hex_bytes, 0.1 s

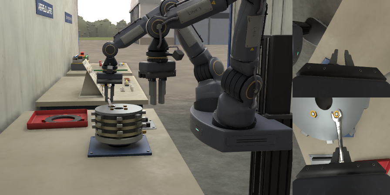R -167 288 1541, -4 100 0, -98 -4 -20, 12. L 35 202 1064, 0 100 0, -80 0 -60, 21. Base. Camera 1289, 0 18 98, 100 0 0

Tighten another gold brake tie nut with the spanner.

80D74E8008008029B6FF6800800800800800800CF38027FD7FD
